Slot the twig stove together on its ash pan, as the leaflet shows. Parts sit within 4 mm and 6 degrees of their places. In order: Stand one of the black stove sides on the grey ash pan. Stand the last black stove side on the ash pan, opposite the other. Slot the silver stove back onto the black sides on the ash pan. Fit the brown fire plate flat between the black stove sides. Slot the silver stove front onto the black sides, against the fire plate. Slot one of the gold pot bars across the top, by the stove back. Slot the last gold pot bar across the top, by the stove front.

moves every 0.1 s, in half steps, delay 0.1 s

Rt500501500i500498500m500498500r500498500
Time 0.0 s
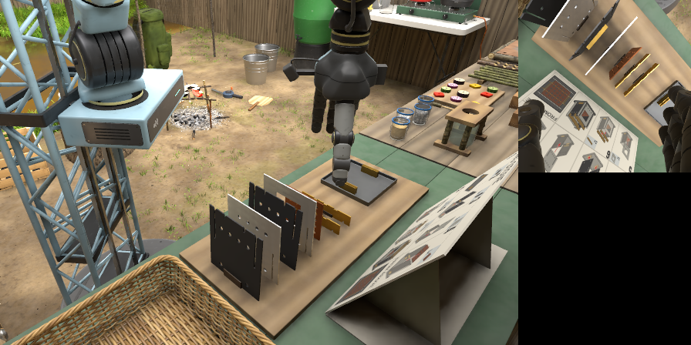C533 R540588406500600500507500600152t500408676i530590678m500590678r470590678e450456440

Rt500493496
Rt500508503i500482505m500482505r500482505
Rt500527509i500482505m500482505r500482505
Rt500527509i500482504m500482504r500482504
Rt500527507i500482503m500482503r500482503
Rt500520504i500482502m500482502r500482502
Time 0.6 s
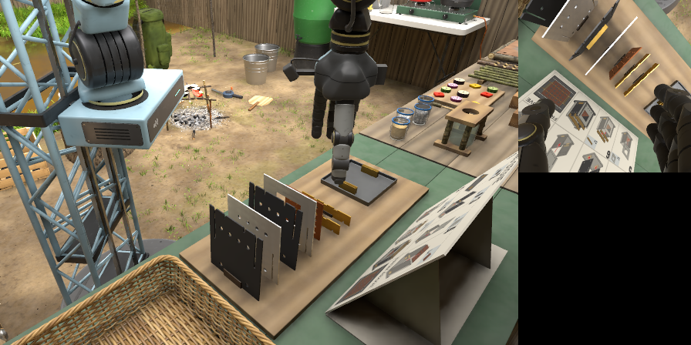C533 R540588406500600500507500600118t500428683i530569683m500569683r470569683e450456440

Rt500516502i500482501m500482501r500482501
Rt500512501i500482501m500482501r500482501
Rt500510500i500482500m500482500r500482500
Rt500510499i500482499m500482499r500482499
Rt500510498i500486498m500486498r500486498
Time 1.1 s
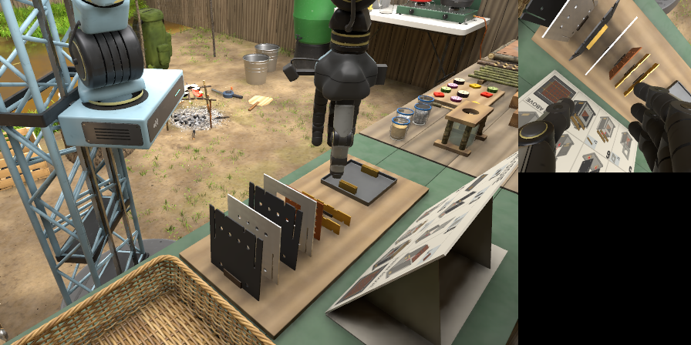C533 R540588406500600500507500600069t500448686i530541685m500541685r470541685e450456440

Rt500510498i500490498m500490498r500490498
Rt500511497i500493497m500493497r500493497
R485506493500502500500t500511496i500494497m500494497r500494497
R462514481500506500500t500511496i500495497m500495497r500495497
R428526466502520499500t500511495i500495497m500495497r500495497
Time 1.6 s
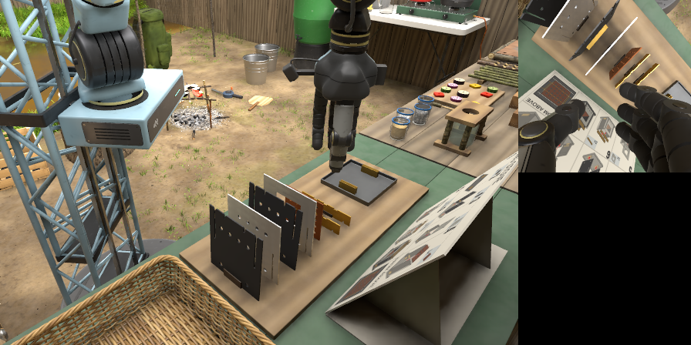C533 R538589405500600500508500600037t500465682i530526681m500526681r470526681e449455440

R400534451503542498500t500511495i500496498m500496498r500496498
R383542441505558496500
R380544436506564498500m500498499r500498499
R384542438506562498500
R390538444504556499500
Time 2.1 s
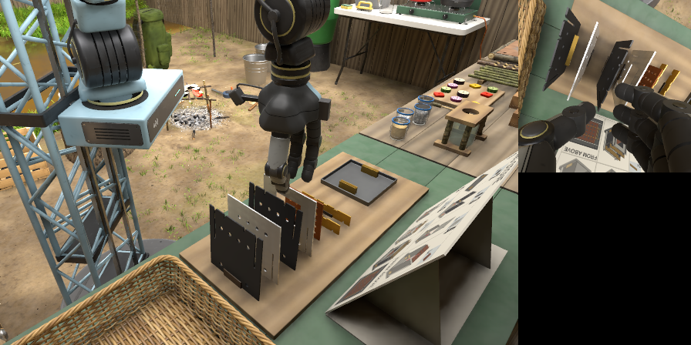C533 R512599391503600503549496587021t500477676i530521679m500521678r470521678e439453439

R410530457503542500500
R436520470500522500500
R467510485500508500500
R486504495
hold
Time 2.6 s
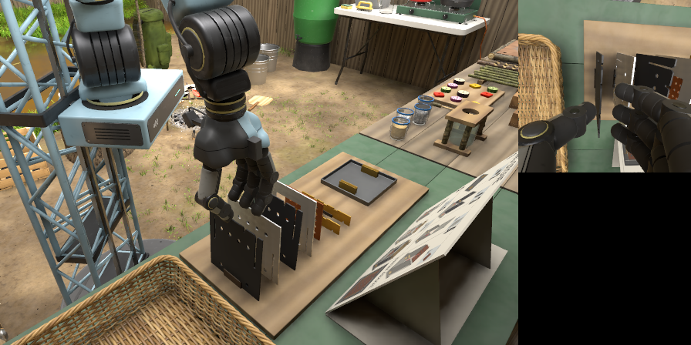C533 R494605382505600505570493571020t500477676i530521679m500521678r470520678e436453437

hold
R500502500t500501499i500498499
R500512500t500505499i500495499m500496500r500496500
R502524499498500501500t500506500i500494500m500495500r500495500
R503532498i500495500m500495500r500495500
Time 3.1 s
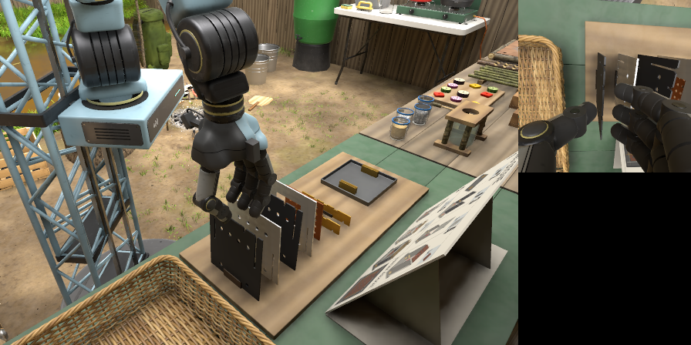C533 R494606382505600505570494571018t500478676i530520678m500520678r470520678e436453437

R502534496t500504500i500495500m500495500r500495500
R500530497501500502500t500505500i500495500m500495500r500495500
R500522500t500505500i500495500m500495500r500495500
R501512502t500505500i500495500m500495500r500495500
Rt500502500i500495500m500495500r500495500
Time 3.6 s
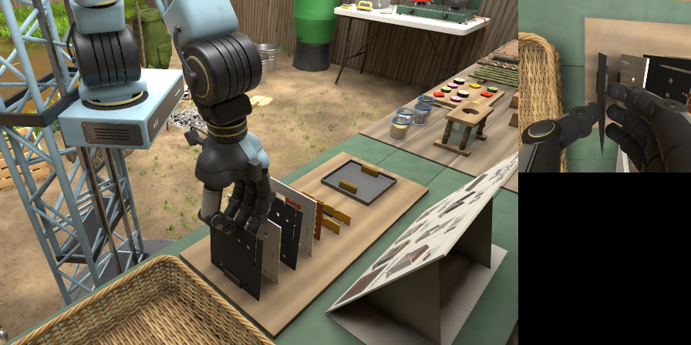C533 R495613382503600505570494571003t500486676i530512678m500512678r470512678e440456431

R500502500t500503498i500499499m500499499r500499499
Rt500513494i500494497m500495497r500495497
Rt500523488i500490495m500490495r500490495
Rt500526486i500487494m500487494r500487494
R501494502
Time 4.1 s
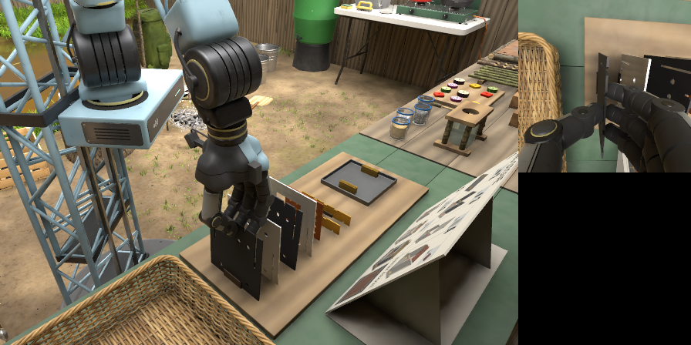C533 R495614382503600505570494571000t500489675i530509678m500509677r470509677e440456431

R501472502t500525486i500486494m500487494r500487494
R501442502500502500500
R500404500497508500500
R500378500499518498500
R504366502500536500500
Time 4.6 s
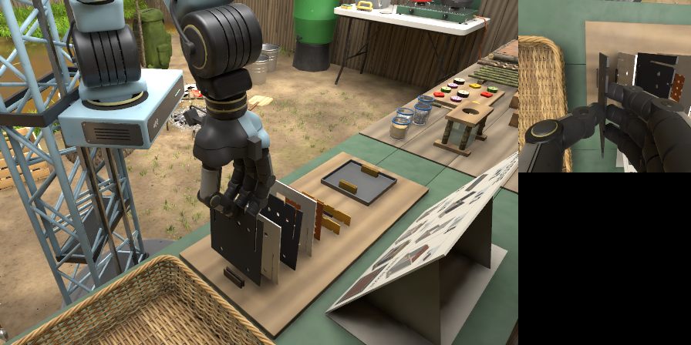C533 R495597382504600503574495567000t500489675i530509678m500509677r470509677e434451443

R507366503500550500500
R519374506498562501500
R530384508498566501500
R552404514500566503500
R570428521501564502500
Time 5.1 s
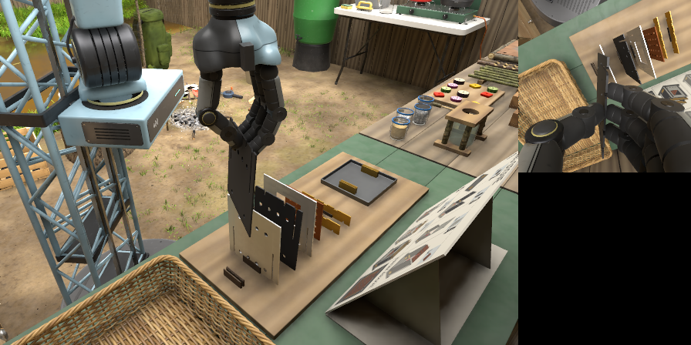C533 R501567384504600500598496520000t500489675i530509678m500509677r470509677e428446459

R581460530498560501500
R584486538498558501500
R580506546498556501500
R577518548498556501500
R571522557497556500500
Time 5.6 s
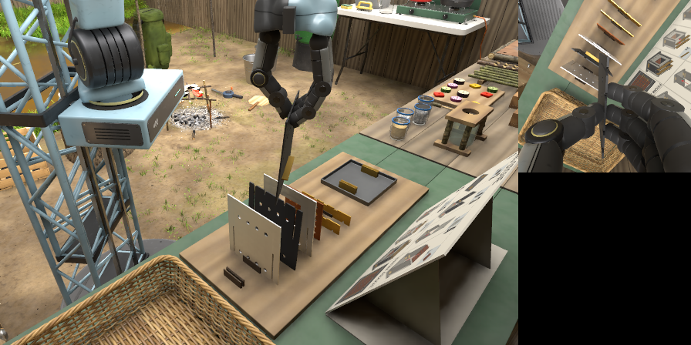C533 R520563392502600497596497474000t500489675i530509678m500509677r470509677e433447458

R567522562497556500500
R562522569496554501500e531508495
R559522571496556501500
R555520576496556498500
R553518580496556498500
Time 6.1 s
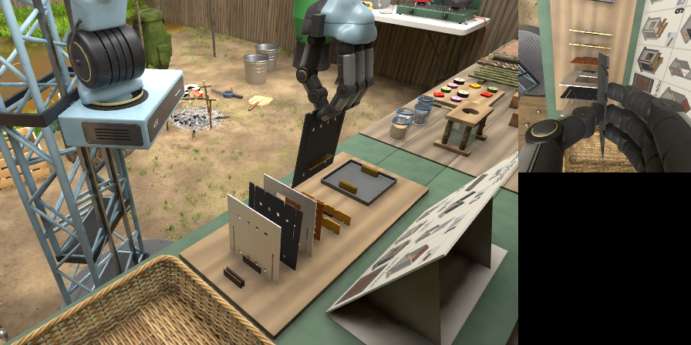C533 R538570411498600493568496427000t500489675i530509678m500509677r470509677e444450457

R550518583496556498500
R548520584496558498500
R548522584495558496500
R549522585495558496500
R551526584496560495500
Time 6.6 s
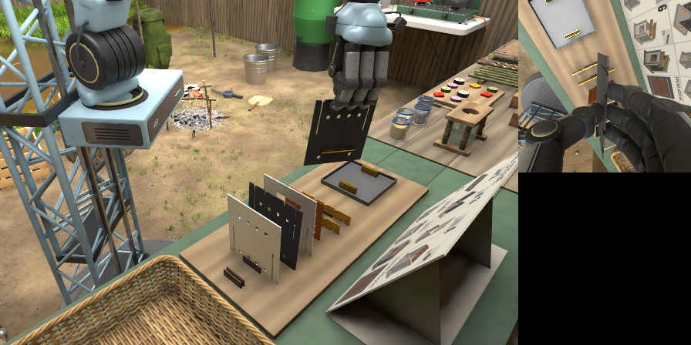C533 R551576433496599490523491403000t500489675i530509678m500509677r470509677e454452461

R551532584496560495500
R554536585496562495500
R556540585496564495500
R559546585496566495500e572532522
R562552586496568495500e579538524
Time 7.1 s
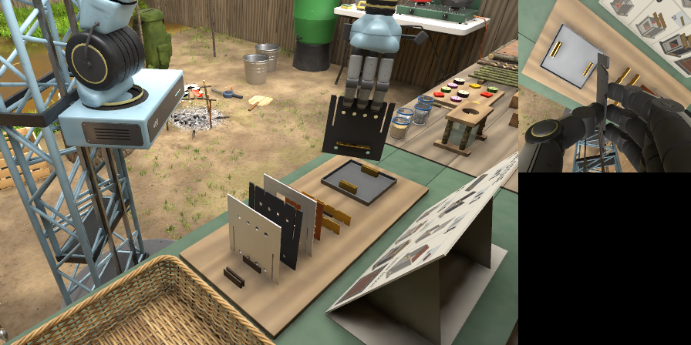C533 R565586455493599489467487406000t500489675i530509678m500509677r470509677e471458466

R565558584496564495500e584544531
R566564581498552497500e583550534
R563564573498538497500e578552533
R552554559500522497500
R538538542500510497500
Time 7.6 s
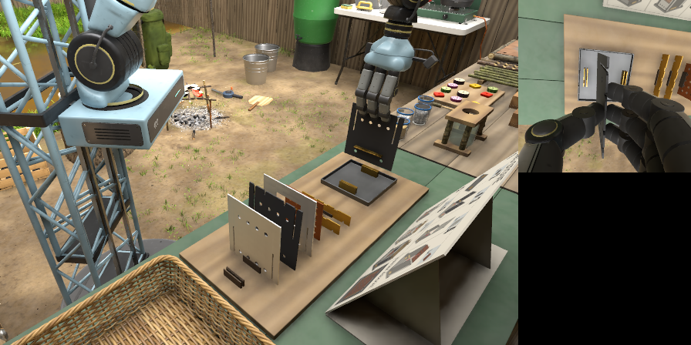C533 R581602474490599490432486428000t500489675i530509678m500509677r470509677e491471474

R518516522
R505502506
hold
hold
hold
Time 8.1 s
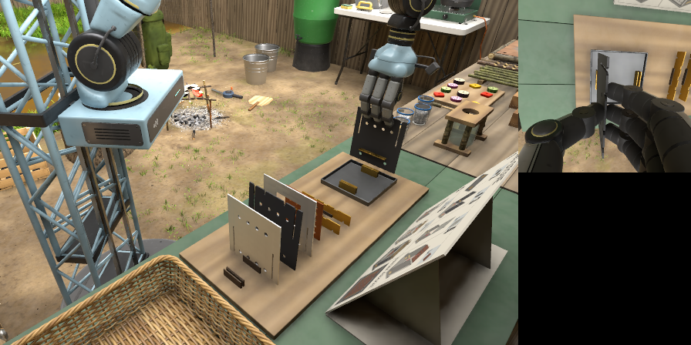C533 R583605477491599490431487429000t500489675i530509678m500509677r470509677e494473475

R500496500500502500500
R499500498
R496504498500502497500
R495506496t500524487i500485493
R495506496
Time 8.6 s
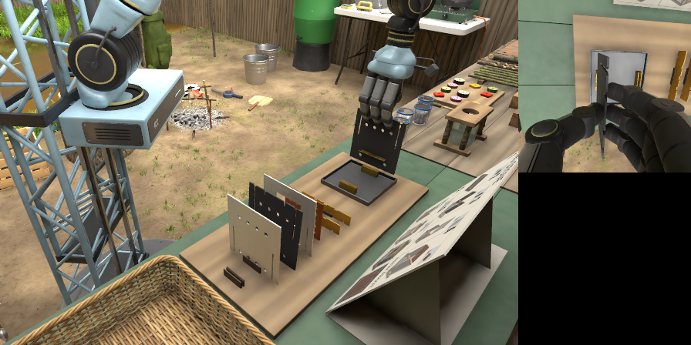C533 R583606477492599491430488430000t500489675i530508678m500509677r470509677e493472475

R499508498
R500510500
R500510500
R497510500
R498510501
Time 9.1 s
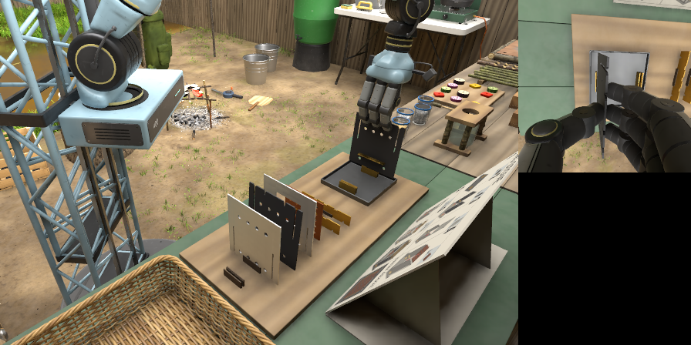C533 R583609476492599491430488430000t500489675i530508678m500509677r470509677e495473475

R498508501
R500508500
R500510500
R500510500
R500508500
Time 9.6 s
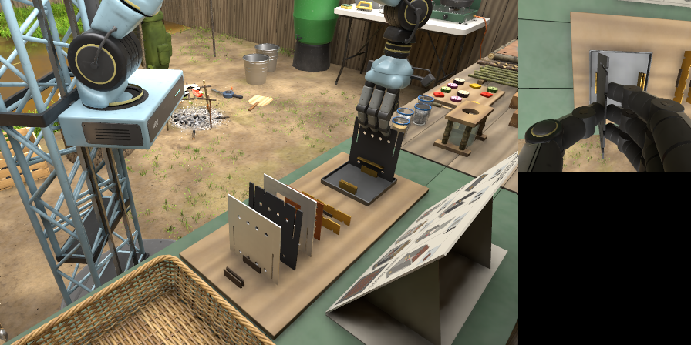C533 R582612477492599491430488430000t500489675i530508678m500509677r470509677e496474475

R500504500
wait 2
R499500498t500515493i500491496m500492497r500492497
Rt500503499i500498499m500499499r500499499
Rt500499500i500501500m500501500r500501500
R500500500
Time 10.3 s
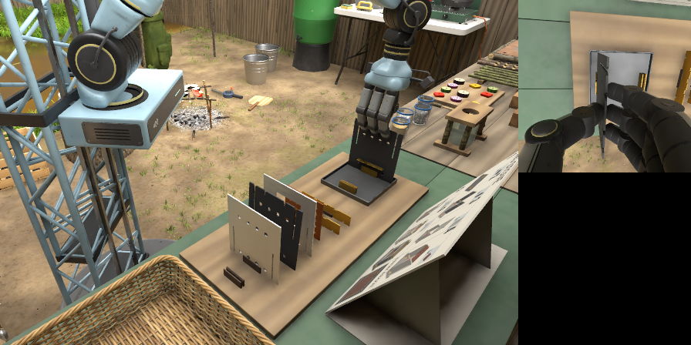C533 R582613477492599491430488430000t500488675i530509678m500509677r470510677e496475476

Rt500499500i500501500m500501500r500501500
hold
R500496500t500496500i500504500m500504500r500504500
R500490500t500491500i500509500m500507500r500507500
R500472500i500508500m500507500r500507500
R499454498t500495500
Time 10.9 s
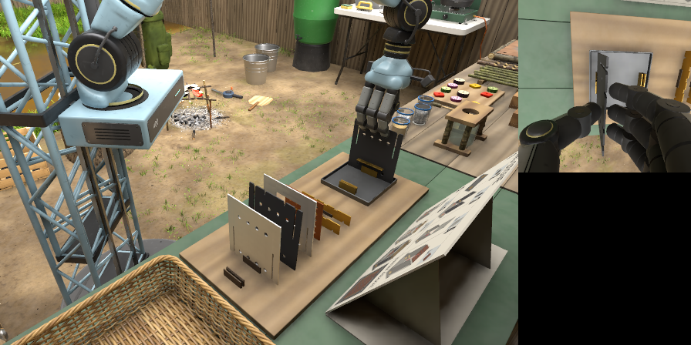C533 R582612477492599491430488430010t500482676i530516678m500515678r470516678e496474476

R489448488
R474454474
R449466446m500501500e451464474
R427476422e444460467
R412488406500500503500e441462466
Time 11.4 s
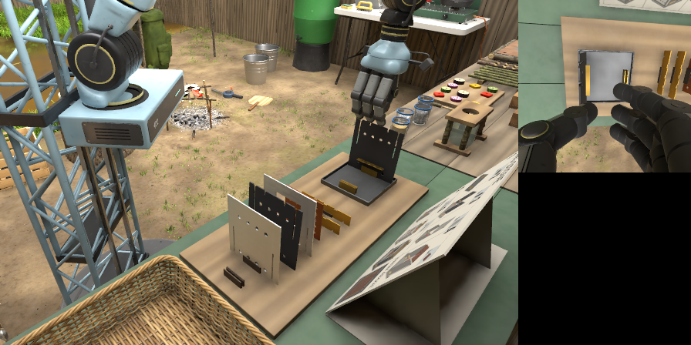C533 R575601469492599491430488430017t500479676i530519678m500519678r470519678e487468473

R411496404e443468469
R410504402498500504500e447472471
R410504400e450474475
R409504401498500504500e452478475
R410506402e454482477
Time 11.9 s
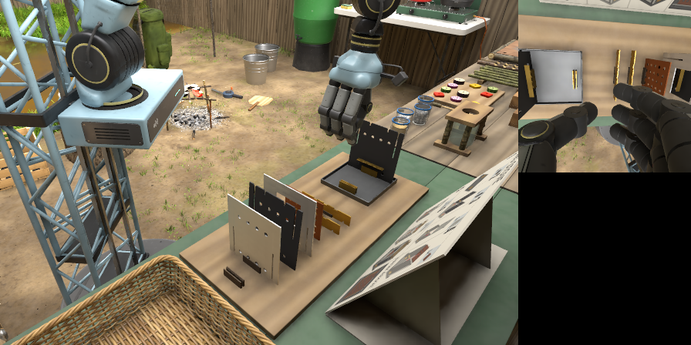C533 R552601444491599490430486430017t500479676i530519678m500519678r470519678e472459465

R410508402497500502500e458484476
R410508402497500502500
R410512402
R411514401498500504500
R417516409
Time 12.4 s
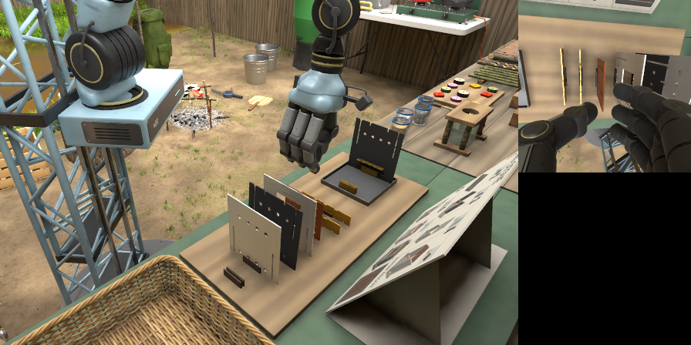C533 R526604416489599489431484430017t500479676i530519678m500519678r470519678e459454458

R425514421498500501500
R442510441
R461506459
R483504480
hold
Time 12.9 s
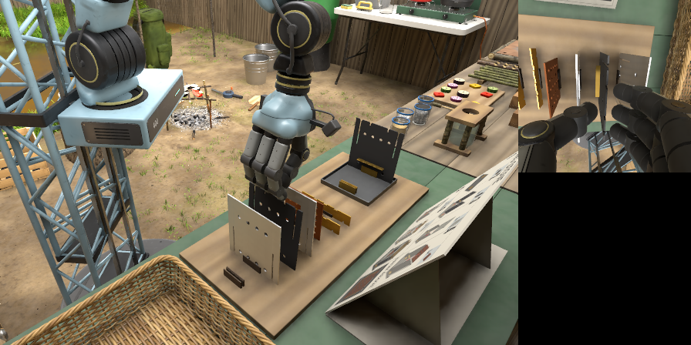C533 R513606402489599488431484430017t500479676i530519678m500519678r470519678e456454454

hold
hold
R500510500t500503500i500497500m500498500r500497500
R498522501t500504500i500495500m500496500r500496500
R497530500t500504500r500496500
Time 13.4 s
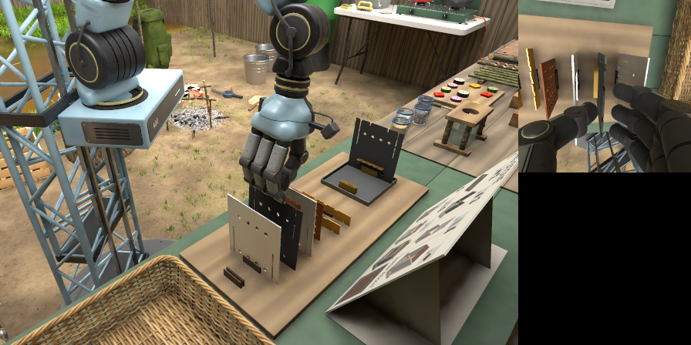C533 R513608402489599488431483430014t500481676i530517678m500518678r470517678e457454453

R497528500t500504500i500495500m500496500r500496500
R499524498t500504500i500495500m500496500r500496500
R499518498t500504500i500495500m500496500r500496500
R499510498t500504500i500495500m500496500r500496500
Rt500504500i500495500m500496500r500496500
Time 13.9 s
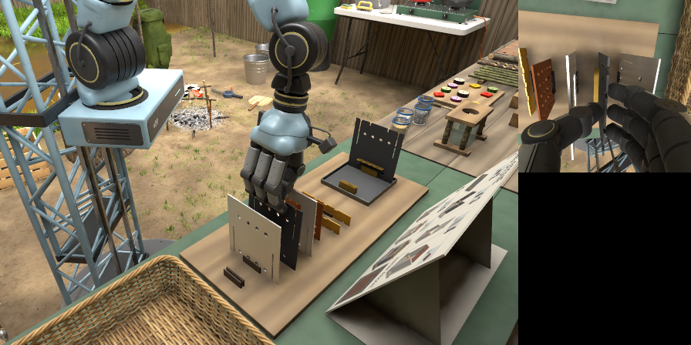C533 R513614401488599488431483430002t500486676i530511678m500512678r470511678e461456451

Rt500504500i500500499m500496500r500496500
Rt500499500i500498499m500499500r500499500
Rt500509496i500493497m500496498r500495498
R500502500t500519490i500487495m500491495r500490495
R500498500t500527485i500484493m500487494r500486493
R500474500t500525486
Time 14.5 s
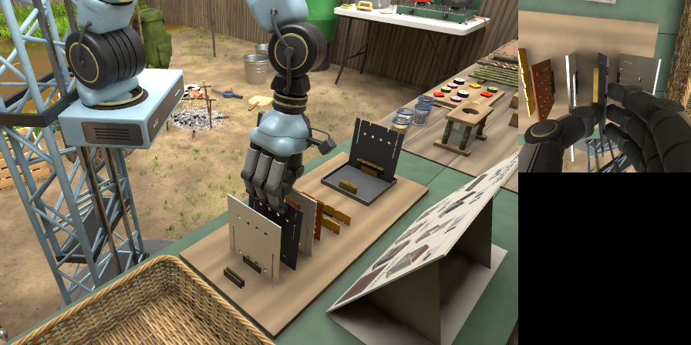C533 R513614401488599488431483430000t500488675i530509678m500509677r470509678e461456451

R500444500e459482515
R500408500e437472526
R500384500r500486494
R504368505
R507364510
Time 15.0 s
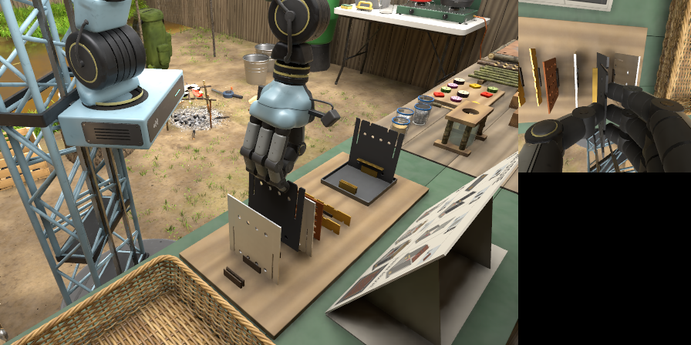C533 R513595401489599488431483430000t500489675i530508678m500509677r470509677e446450459

R515376521
R528394532
R545430549503500500500
R558464564
R573502581
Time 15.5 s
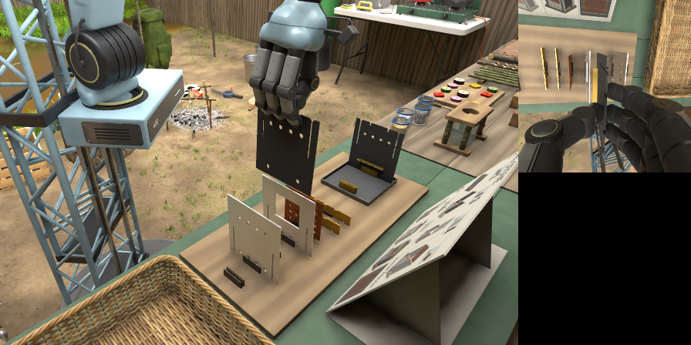C533 R519569409489599488431484430000t500489675i530508678m500509677r470509678e438447466

R581528592502500499500
R584546592
R582554589
R580562587
R579566586503500498500
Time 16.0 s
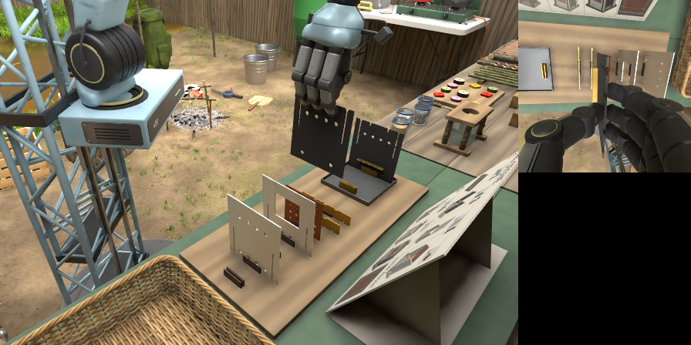C533 R540579432489599489431484430000t500489675i530508678m500509677r470509678e455451466

R577570583e580532494
R572574576502500496500
R566576568
R556572561
R540554542
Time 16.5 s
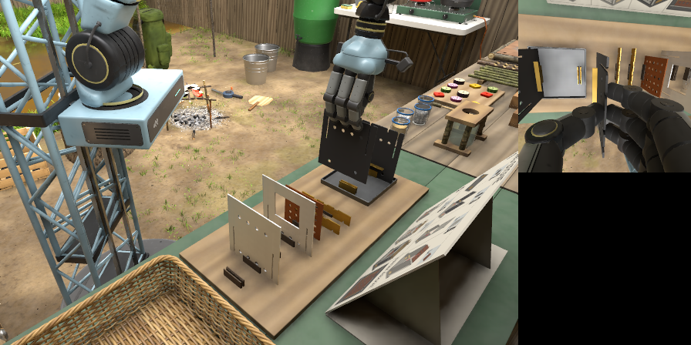C533 R559598452490599490431486429000t500489675i530508678m500509677r470509678e476461466

R526536526
R513516511
hold
hold
hold
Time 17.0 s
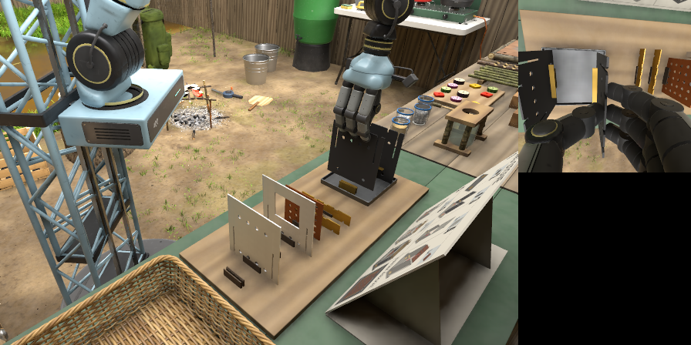C533 R564605457490599490431486429000t500489675i530508678m500509677r470509678e481464467

hold
R496500498
R495504496500500497500
R496508498
R499508498
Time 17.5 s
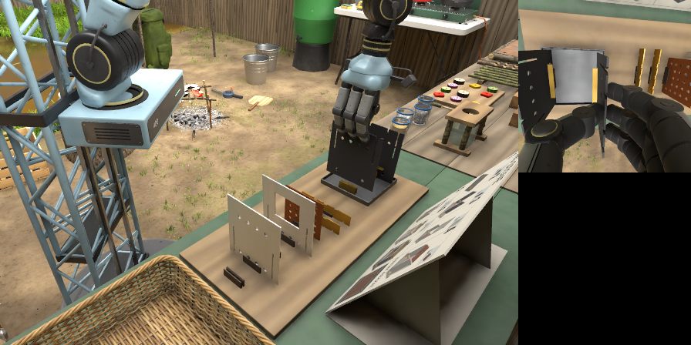C533 R563606457491599490430487429000t500489675i530508678m500509677r470509678e480464467

R500510500
R500510500
R498510501
R498508501
R498508501
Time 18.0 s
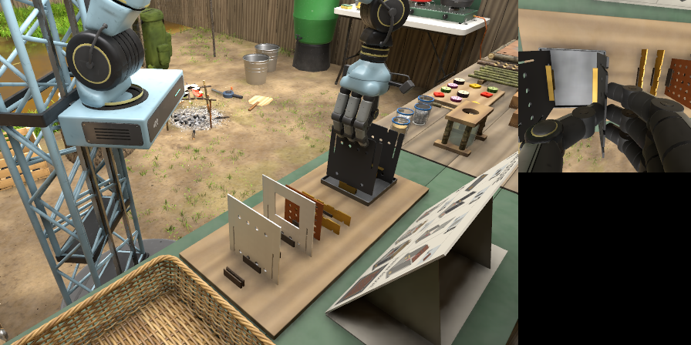C533 R563609457492599491430487429000t500489675i530508678m500509677r470509678e482465467

R500508500
R500510500
R500510500
R500508500
R500504500
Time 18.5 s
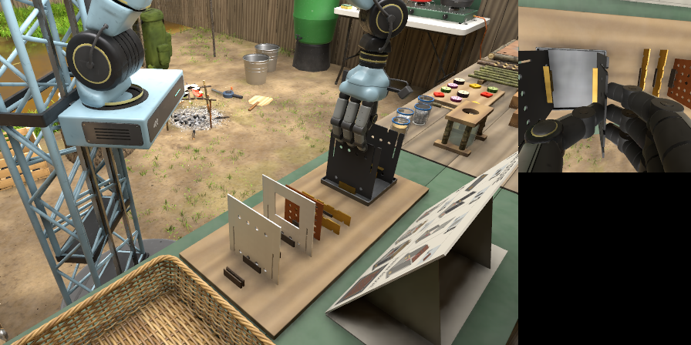C533 R563612457492599491430487429000t500489675i530508678m500509677r470509678e484466467

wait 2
Rt500522488i500487495m500489495r500487494
Rt500510496i500494498m500495498r500494498
Rt500499500i500500499m500501500r500500501
Ri500501500r500501500
hold
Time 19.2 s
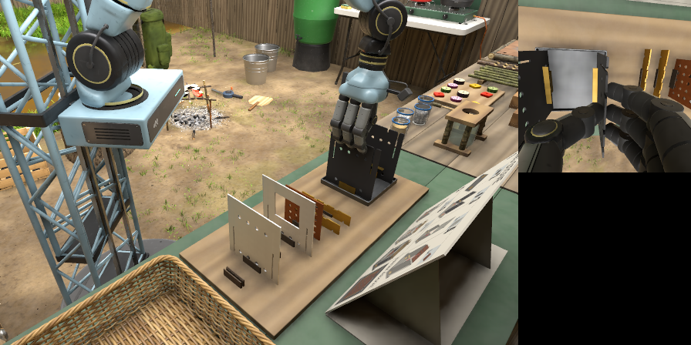C533 R563613457492599491430487429000t500488675i530509678m500510677r470510678e484466467

Rt500500499i500501500m500501500r500501499
R500498500t500499499i500502499m500502499r500502499
R500492500t500495500i500507500m500506500r500507500
R500472500t500491500i500509500m500508500r500508500
R496456498t500493500m500506501e472484495
R488448487t500496501m500504501e464478491
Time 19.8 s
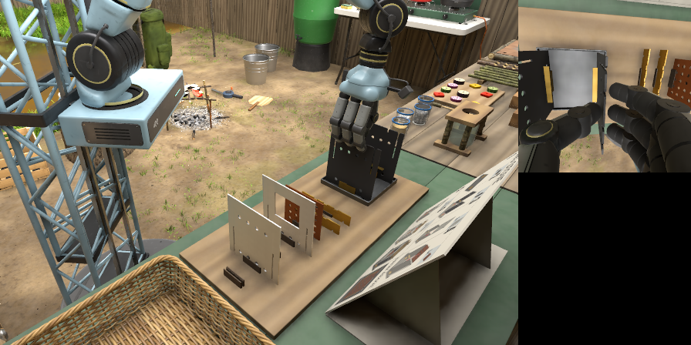C533 R563609457492599491430488429012t500481675i530517678m500517677r470517678e481464467

R475454469
R454468440
R434484415
R420500400
R416512400
